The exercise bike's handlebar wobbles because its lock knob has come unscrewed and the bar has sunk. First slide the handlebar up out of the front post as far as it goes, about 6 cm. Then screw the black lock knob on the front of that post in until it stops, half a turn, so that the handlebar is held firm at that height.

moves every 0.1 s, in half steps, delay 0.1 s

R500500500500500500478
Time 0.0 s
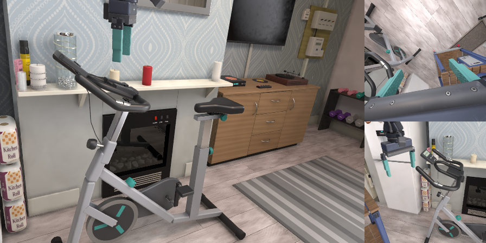C521 R466530428500600500501500400110e379442343

R501504510501494498500
R500510524501484498500
R501520549503468495500
R504530573503452492500
R506540595503438488500
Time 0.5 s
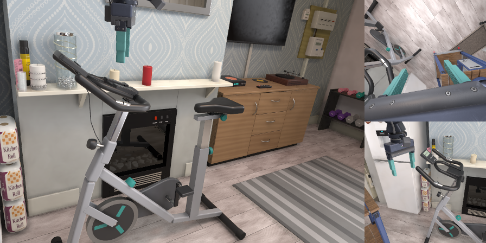C521 R467532434502600501515501401088e381443346

R507546611504426486500
R505552622504420483500
R506556624503418481500
R503558628503418478500
R503560628501418477500
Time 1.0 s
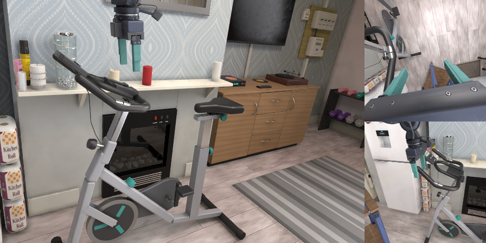C521 R468541455510599506558499418088e388447354

R503560628498418477500
R504560626496418478500
R504562623494420477500
R505564622493420474500
R502572622494422469500
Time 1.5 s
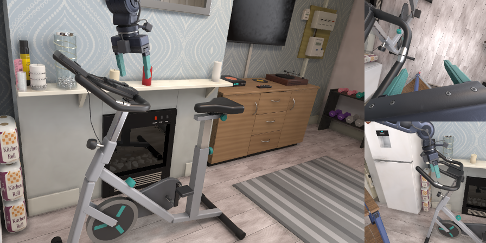C521 R469554482521597513593484467088e398457371

R501580624495422465500
R500588625494426462500
R503592625494428459500
R504598623495434458500
R509602619492438458500
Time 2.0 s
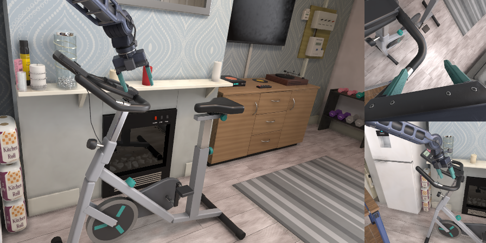C521 R469571506536591523590461516088e403469387

R516602609492448461500
R521600598492456466500
R524592579493468474500
R527580559496478481500
R525562541
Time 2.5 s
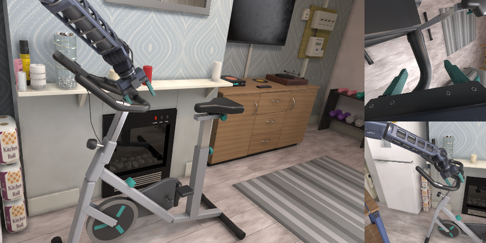C521 R473590525547583530571445543088e404484404

R524546526
R514528514
R508516506
R503506502
hold
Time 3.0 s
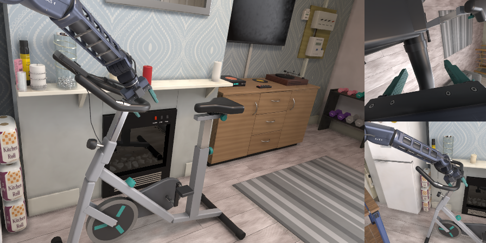C521 R476596528548582531569443544088e405489407

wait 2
R500500500500500500460
R500500500500500500460
R500500500500500500460
hold
R500500500500500500460
R500500500500500500460
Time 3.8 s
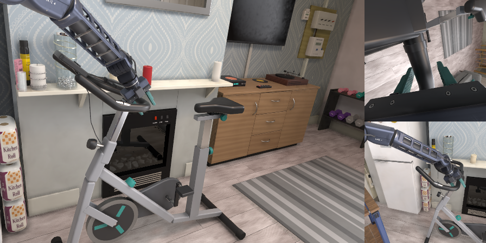C521 R476597528548582531569443544037e405490408

R500500500500500500463
hold
R503494502
R507484504
R510470507
R515454510
R522434515
R528416519
R533400522
R533398522501498498500
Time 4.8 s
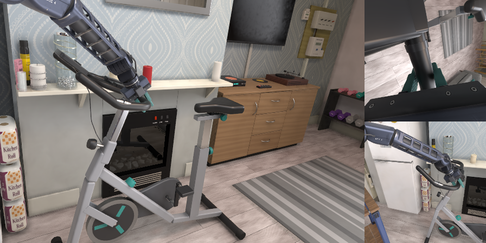C521 R477593529548582531569443545032e406489407

R532402521
R530410520
R527420518
R522434515
R517450511
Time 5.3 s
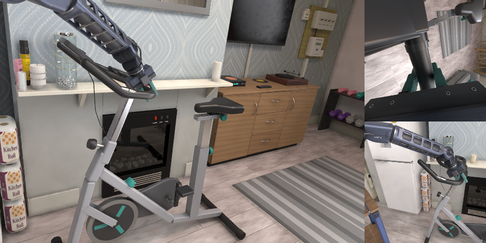C521 R480583531548583530569444545032e408488405

R510468507
R507480504
R507482504
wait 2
R505484503501498498540
R505488503501498498540
R503492502501498498540
R503494502501498498540
R502492501501498498540
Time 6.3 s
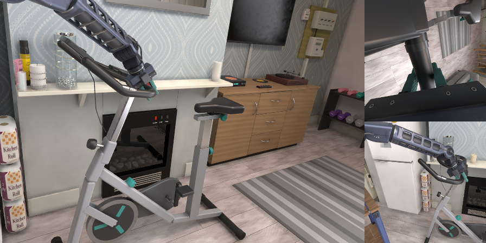C521 R480582531548582531569443544051e408488405

R492492494500500500537
R485476487
R471450475
R458428462
R444404448499500502500
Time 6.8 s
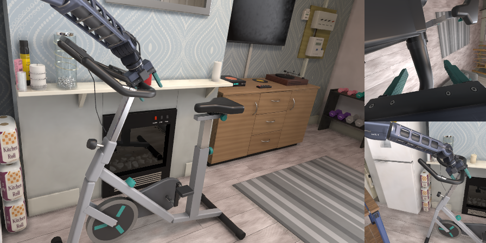C521 R478578529548582531569443544088e406485403

R434392434
R425386425
R415386421
R405394422
R396402425501500498500
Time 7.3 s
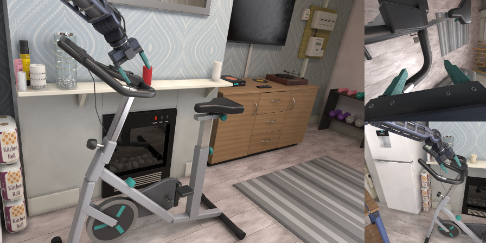C521 R462555514548582531569443545088e394464385

R382418432503500495500
R370434442506500492500
R358458453506500487500
R352480463507500486500
R348506472510500482500
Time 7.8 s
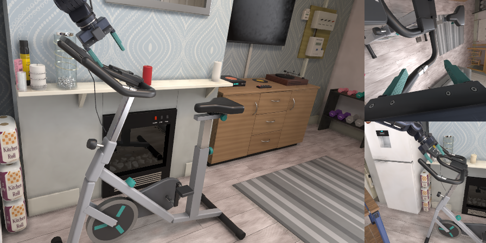C521 R437543503553578534565437542088e376450371

R350528479513500480500
R357554483515500478500
R370576485516500477500
R390598484516500477500
R406616485516500477500
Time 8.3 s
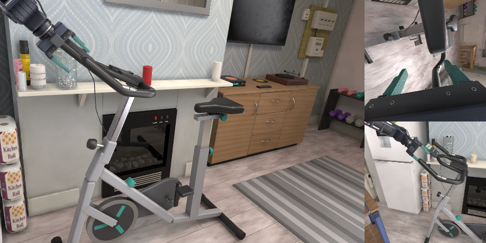C521 R410553499563566541555425536088e361448370

R426632489515500478500
R441642494510498478500
R455648506501492474500
R466652515489482466500e466574622
R473652530471472457500
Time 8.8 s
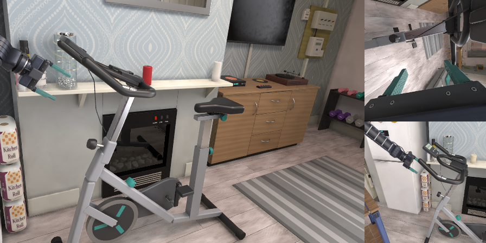C521 R398580499572552546540415534088e354457388

R477650542456464451500
R485648555446460447500
R491644564442460446500
R501642570439460447500e464628625
R506640577438462446500
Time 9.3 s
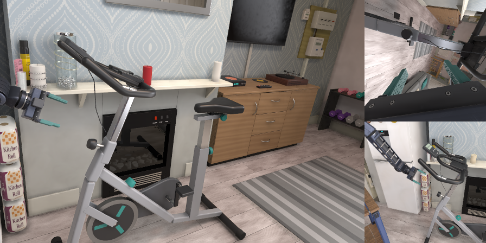C521 R395606508576543549503423564088e349473409

R522638578435462446500
R535636577434464448500
R556628574433464450500
R572618572433466453500
R586600570440468457500
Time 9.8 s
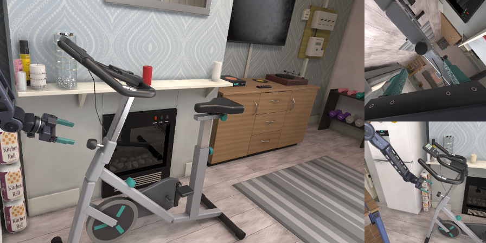C521 R403636524578538550460469586088e344505433

R591582566449474465500
R585562557463482475500
R574546547477488484500
R558530536
R541518525
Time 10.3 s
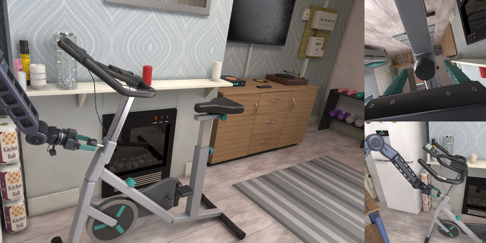C521 R418649535578537550446500584088e349522441

R524510514
R512504508
hold
hold
hold
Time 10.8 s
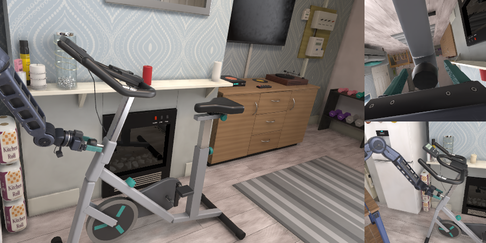C521 R421650537578537551446500584088e350524442

R500500500500500500460
R500500500500500500460
R500500500500500500460
hold
R500498500500500500460
R500498500500500500460
R498498499500500500490
R498498499500500500490
R500498500502500501490
R500498500507504504500
R500498500517508511500
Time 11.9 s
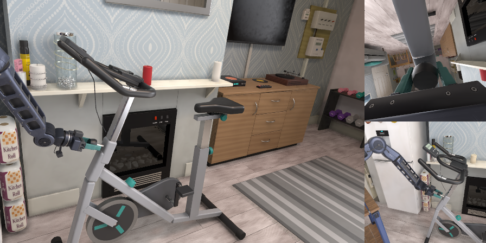C521 R421650537578537551446500584053e351524442

R500498500532516521500
R500498500549522531500e520496499
R500498500566530542500
R500498500581538552500
R500498500594544561500
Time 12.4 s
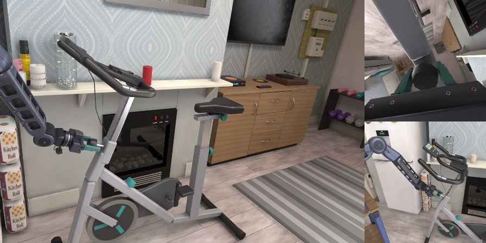C521 R421650537578537551456474586053e353524442

R500500500602548566500
R500500500607550570500
R500500500609552571500
R501500498609552571500
R501500498609552571500
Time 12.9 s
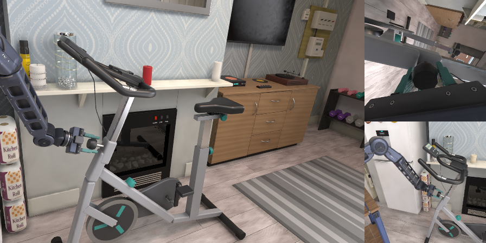C521 R421650537578536551510412546053e367523440

R501500498609552571500
R501500498611552572500
R501502498611552572500
R500502500609550571500
R500502500604548568500
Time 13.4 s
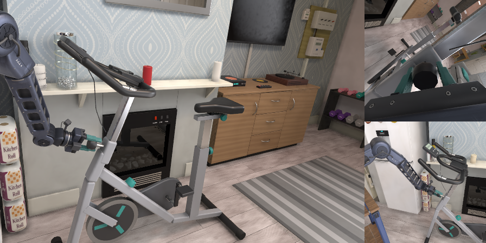C521 R421650537579536550556423468053e381524438

R500502500596544565500
R500502500585538557500
R500502500573534549500
R500502500560526540500
R500502500546520531500
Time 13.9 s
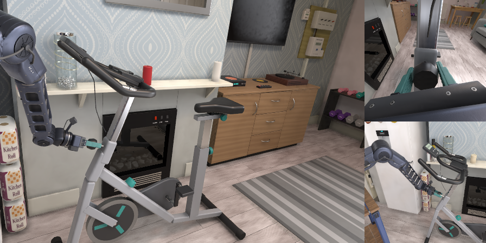C521 R421650537579536550559482421053e392527436

R500502500533514522500
R500502500523510516500
hold
hold
hold
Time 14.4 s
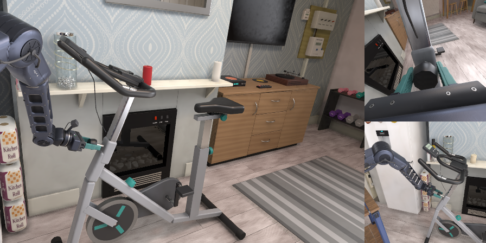C521 R421650537578536550554502416053e394528435

hold
R500502500505502503535
R500502500502500501500
R498500499
R495498497
R485492490
R472486481500500500500
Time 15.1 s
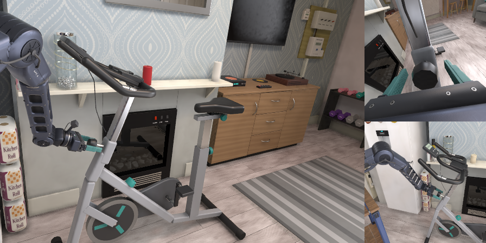C521 R421650537578536551554502416088e394528435

R447476467
R429466455
R419462448
R421462449
R434468458
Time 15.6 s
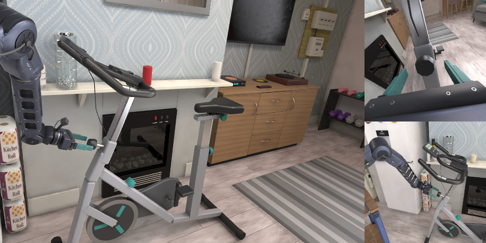C521 R411645531578536551554502416088e391521434

R451476469
R472486481
hold
hold
hold
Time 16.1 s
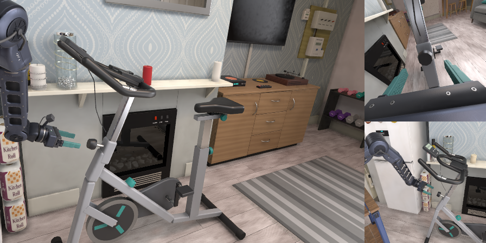C521 R402641525578536551554502416088e387515432

hold
hold
hold
hold
hold
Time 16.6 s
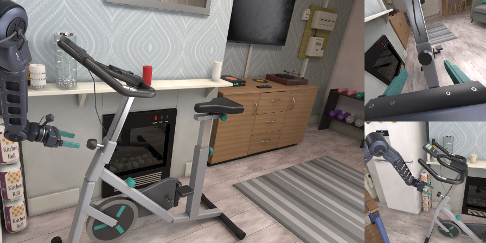C521 R402641525578536551554502416088e387515432

hold
hold
hold
hold
hold
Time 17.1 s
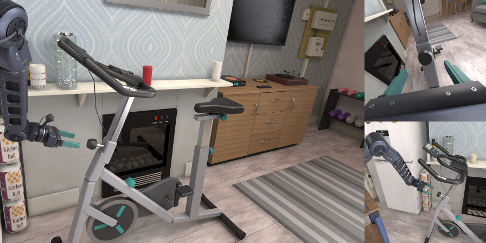C521 R402641525578536551554502416088e387515433

hold
hold
hold
hold
hold
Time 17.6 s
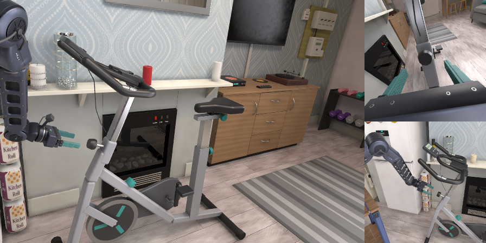C521 R402641525578536551554502416088e387515433

done
